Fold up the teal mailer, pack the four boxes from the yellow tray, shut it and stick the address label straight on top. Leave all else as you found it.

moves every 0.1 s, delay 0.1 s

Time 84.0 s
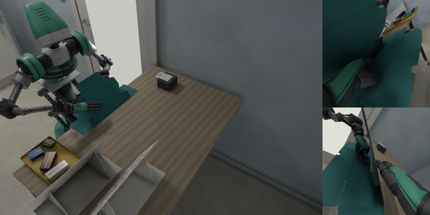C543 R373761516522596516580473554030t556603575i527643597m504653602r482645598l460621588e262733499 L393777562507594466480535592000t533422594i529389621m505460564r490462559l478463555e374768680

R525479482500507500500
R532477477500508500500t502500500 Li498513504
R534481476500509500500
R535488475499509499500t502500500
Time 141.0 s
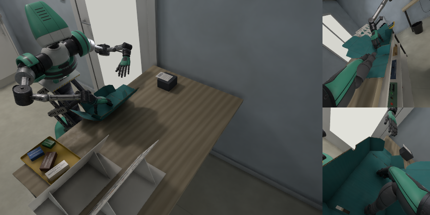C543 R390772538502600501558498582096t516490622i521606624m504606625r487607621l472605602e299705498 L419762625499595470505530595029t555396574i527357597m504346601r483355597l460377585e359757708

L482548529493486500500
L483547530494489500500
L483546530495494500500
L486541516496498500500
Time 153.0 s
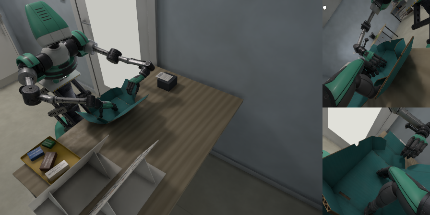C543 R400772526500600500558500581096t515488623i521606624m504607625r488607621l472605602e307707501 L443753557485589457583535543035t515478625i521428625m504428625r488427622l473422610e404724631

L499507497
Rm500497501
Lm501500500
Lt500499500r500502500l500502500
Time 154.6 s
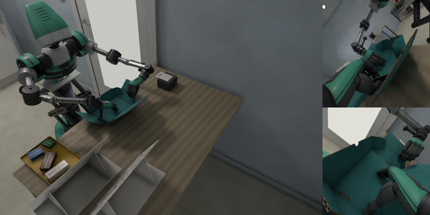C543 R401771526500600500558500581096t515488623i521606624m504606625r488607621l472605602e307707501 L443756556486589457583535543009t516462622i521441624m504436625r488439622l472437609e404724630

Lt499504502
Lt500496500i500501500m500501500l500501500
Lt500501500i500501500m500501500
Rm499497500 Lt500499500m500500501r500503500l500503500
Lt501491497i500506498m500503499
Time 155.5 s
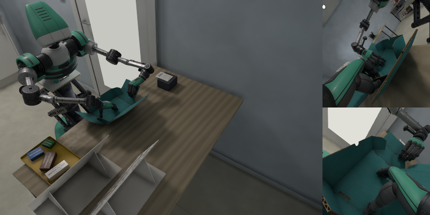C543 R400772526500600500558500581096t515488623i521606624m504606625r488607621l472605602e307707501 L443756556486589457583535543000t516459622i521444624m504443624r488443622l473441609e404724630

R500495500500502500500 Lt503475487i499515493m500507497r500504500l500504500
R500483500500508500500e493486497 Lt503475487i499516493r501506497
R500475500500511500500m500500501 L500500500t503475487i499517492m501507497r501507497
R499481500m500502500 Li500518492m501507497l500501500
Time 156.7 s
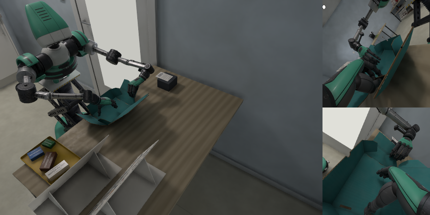C543 R401760526500600500572500569096t515488623i521606624m504606626r488607621l472605602e302699500 L443756556486589456583535543000t520458622i529446624m504446624r488447621l472446609e404724630

R494484508499518502500e489475500
R493491510498519502500 Li492518491r501503499
R492495511498519503500
R491497512499519504500
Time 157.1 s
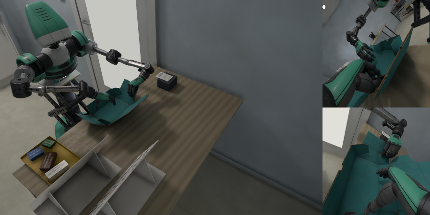C543 R398754529497600498587504548096t515488623i521606624m504606626r488607621l472605602e298689500 L443756556486589457583535543000t517457622i521445625m504445624r488446622l472446609e404724630

R492498512499519504500 Li500518492m501506497r500504498
R492498512499519504500
R492498512499519504500e501476510
R492497512499519504500e503476512
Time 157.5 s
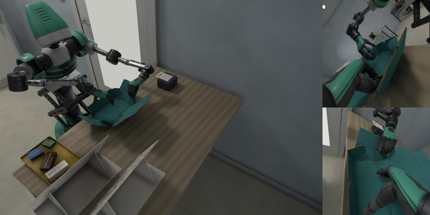C543 R394753535490599498597510520096t515488623i521606624m504606626r488607621l472605602e298680503 L442756556485589457583535543000t514457622i516445625m505445624r487447621l472446609e404724630

R492497512499519504500e505478513
R492498511500519504500e504482511
R492498511500519504500e504490507
R491498511500519504500e505495505
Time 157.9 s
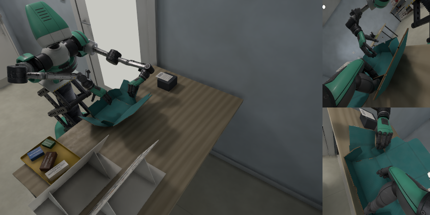C543 R391752539485599501599515496096t515488623i521606624m504606626r488607621l472605602e300673508 L443756556486589457583535543000t514457622i517444625m505445624r487448621l472446609e404724630

R491498511500519504500
R492497511501519503500
R492499511501519504500
R491501511502519504500
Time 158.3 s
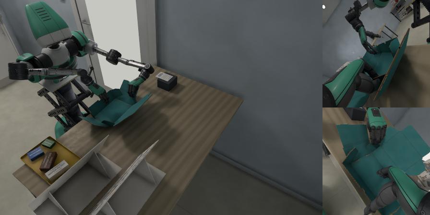C543 R387752543481598506593519470096t515488623i521606624m504606626r488607621l472605602e302670510 L443756556486589457583535543000t514457622i517444625m505445624r487448621l472446609e404724630

R492507510502517503500 Lt504475487i503519491r501502500
R495520506501511502500e512500507
R497530503500506502500e514504505
R499531502
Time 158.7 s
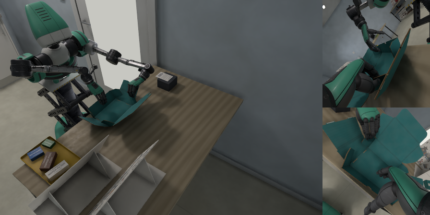C543 R385757547479597512585524452096t515488623i521606624m504606626r488607621l472605602e307669513 L443756556486589457583535543000t516457622i522444625m505446624r488447621l472446609e404724630

R500526501
R500520500
R499515499e504512495
R500513500e502513493
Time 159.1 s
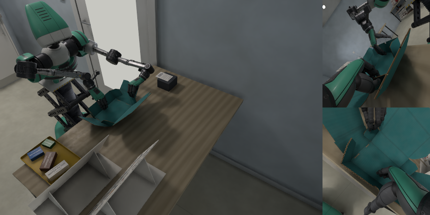C543 R384768547478597512584525451096t515488623i521606624m504606626r488607621l472605602e310674512 L443756556486589456583535543000t516457622i522445625m505446624r488447621l472446609e404724630

R500512500e502512494
hold
Rm501503500
Rm501504500
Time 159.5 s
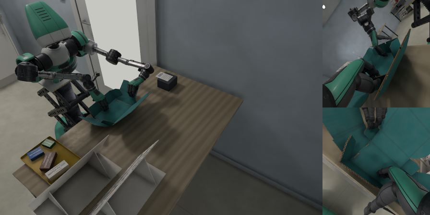C543 R385769547481598510584521451096t515488623i521606624m503603625r488607621l472605602e310676511 L442756556486589456583535543000t516457622i522445625m505446624r488447621l472446609e404724630

Rm501505501
hold
Rm501506501
L501500499
Rm501507501
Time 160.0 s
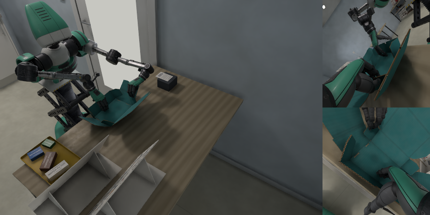C543 R385769547482598510584521451096t515488623i521606624m504604625r488607621l472605602e310676511 L442756556486589456583535543000t516457622i522445625m505446624r488447621l472446609e404724630

Rm501508501
hold
Rm501509500
Rt500502500i500497501m501504500r500498500l500499501
R499509500t500503501i500496501m501501500r500497500l500498501
R500509499t500509502i500492502m500496500r500495500l500496502
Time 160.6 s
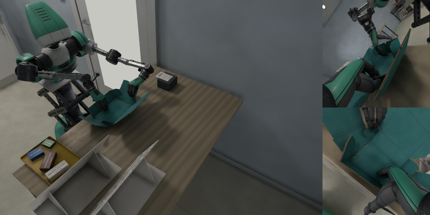C543 R385769547482598510584521451096t515489623i521603625m504603625r488605622l472604603e310676511 L442756556486589456583535543000t516457622i522445625m505446624r488447621l472446609e404724630

R501509499t500503501i500498500m500498500 L500501500499499496500
Rm500499501l500498501 L496501501498496492500
R499508500t500501500i500499500m500498501r500497500l500502499 L491501502498494490500e499536538
R500508499t500505501m501497501l500498501 L489501502497493489500
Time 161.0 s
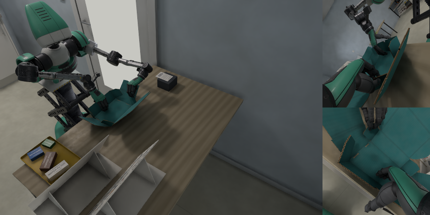C543 R386769546482598510585521451089t515494625i521598626m503599624r488600621l472602604e311676511 L441756556499589454584526548000t516457622i522445625m505446624r488447622l472446609e404734639

R501509499t500511502i500495501m501495501r500495500l500496502 L488501502496492487500t501475487i497519490r500503498
R501509499t500522502i500490502m501493501 L488502502495491486500
R500509499t501524501i500489502m500493501r500495500l501496502 L487502502495491486500
R500510499t501527498i500485501m500492500 L488502502494491487500
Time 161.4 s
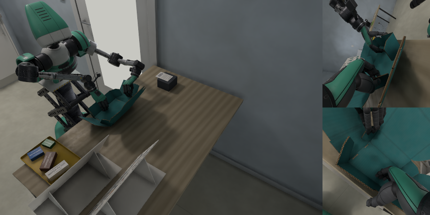C543 R388769546482598511585521451063t515514627i520592627m504592625r488596621l472597606e311677511 L437756557519584450582515556000t517457622i524445625m505446624r488447621l472446609e402744654

R499510499t501517497i500487500m500494500r500496500l500496502 L488503502494490487500
R499510500t501516496i500486499m500494499r500496500 L488504501494490487500
R498510500t500509496i500487499m500493499r500498500l500498501 L487505500494490486500
R498510500t499499499i500489499m500497500r500499500l500499501 L488506500493490486500
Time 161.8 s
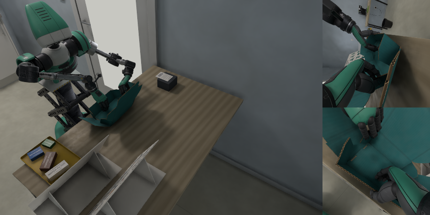C543 R389769545482598511585521451033t517535622i520583626m504583625r488591621l472593608e312677511 L432758557545572447573504568000t517457622i524445624m505446624r488447621l472446609e397751665

R498510499t499486501i501495499m500497500r500493500l500496501 L489507501492491487500
R498510500t498475502i501503499m500503500r500495500l500496501 L489507501491492487500
R498509500t499484501i501498499m500497500r500490500l500493501 L490508502491493486500
R498509500t499489500i500502500m500501500r500497500l500497500 L491509503490496486500
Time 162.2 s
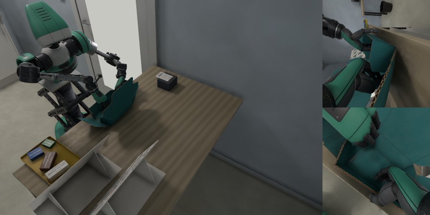C543 R390770545481598511585522451052t515514624i521580624m504581624r488583621l472586609e312678511 L429760558563555445566501575000t517457622i524446624m505445624r488447621l472446609e390757675

R499509499501500503500t500499500i500500501m500498501r500496500l500497500 L493509504489499486500
R500509499l500498500 L496506503493500491500
R500509499t500503500i500499501m500499501r500497500l500497500 L498504501
R500510499t500506500i500499501r499493500l500492500 Li495519490r500501500
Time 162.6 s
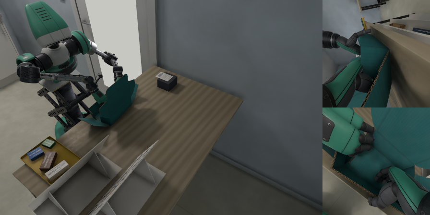C543 R390770544482598511584522451049t515513624i521576624m504578625r488581621l472583609e313678511 L428760559568544441565501576000t517458622i524446624m505445624r488448620l472446609e385759680

R500510498t501515498i500495500m500499500
Rt501524496i500491499m500496500r500495500l500494500
Rt501517498i500494500m500498500 Lr501502499
Rt500509499m500497500r500495500l500495500
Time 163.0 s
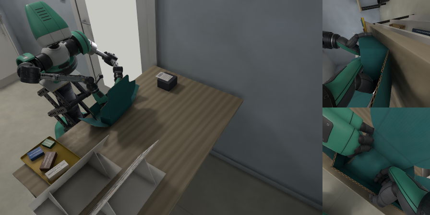C543 R391771544481598511584522451028t516528622i521568624m504574623r488574621l472576609e313679511 L428761559567545441565501576000t517458622i524446624m505445624r488448621l472446609e385759680

Rt499500501i500501501
Rt499499501m500500502
R498505500t499497501i500504501m500502501r500501500l500502500
R496503501t499496500i500506501r500504500l500504500 Li496520490r500501500
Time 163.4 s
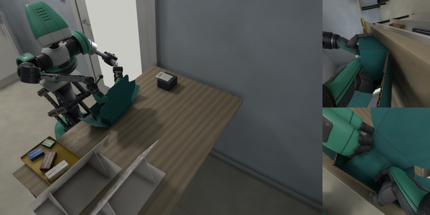C543 R391771544481597511584522451032t515523624i521569624m504573624r487571622l472573609e313679511 L428761559567545441566501576000t517458622i524446624m505445624r489448621l472446609e385759680

R495501501t499489500i500513501m500508501r500511500l501510500
R495499501t500495500i501507501m500502501r500505500l501504500
R496497501t500492500i501512501m500507501r500507500l500507500 Lt502475487i500518491r500502499
R497494501t500491501i500516501m500511501r500508500l500506500
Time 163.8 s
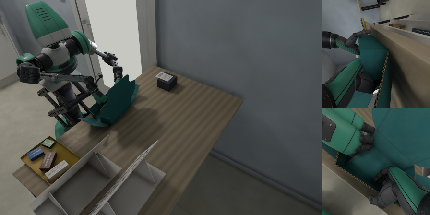C543 R389770545480597512584524451046t515516624i521576625m504578625r487578622l473580609e312678511 L428761559567545441566500576000t515457622i519445624m505445624r488448621l472446609e385759680

R499483501i500515500m500509501
R500472500i500506500m500503500e491487501
R500466500t500499500i500498500l500502500e490485502
R499465500i500496500l500502500e489487501
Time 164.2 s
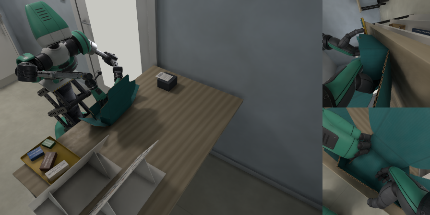C543 R389758545479597512584524451063t515508625i521588626m504585625r487586622l472587609e309674511 L428761559568544441566500575000t515457622i519445624m505445624r488448621l472446609e385759680

R498464498500498500500e486489499
R497464494500494499500t500501500m500499500r500499500e482490496 L500504500
R494470488499489497500t501503500i500499500l500499500
R491477483498485496500t501508500i500496500m500498500
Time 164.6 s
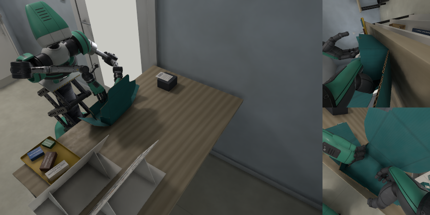C543 R387745541481598509589521460060t515510625i521586625m504585625r487585622l472587609e301670510 L428761559568544441566500575000t515457622i519445624m505445624r488448621l472446609e385759680

R488484480498482495500t500502500i500498500m500499500
R489485479498481495500t500506500i500495500m500497500r500499500l500499500
R489486479498482495500t500497500i499500500m500499500
R489486479499482495500i499500500r500498500l500499500
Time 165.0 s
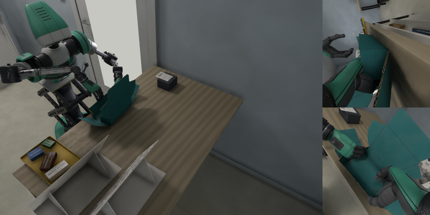C543 R383739534486599502597514481053t515514625i521582625m504582625r487585622l472586609e288674503 L428761559567544441566500575000t515457622i519445624m505445624r488448621l472446609e385759680

R488486479500482495500i500501500r500499500 Lm500507496
R488486479500482494500t500499500r500499500l500499500
R488487478500482494500e471515492
R488488477500482494500r500499500l500499500
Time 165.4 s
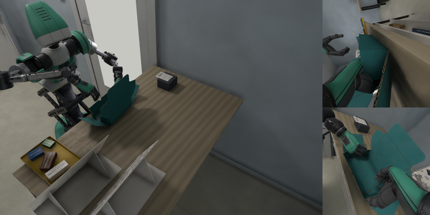C543 R378734525495600499600505507057t515511625i521583625m504583625r487583622l472585609e276681499 L428761559567544441566500575000t515457622i519445624m505445624r488448621l472446609e385759680

R488490476501482495500t500505500i500498500m500498500r500499500
R486492474502481495500t500502500r500498500l500499500
R485496472502481494500t500505500i500497500
R484499470502482494500t500499500i500499500l500499500
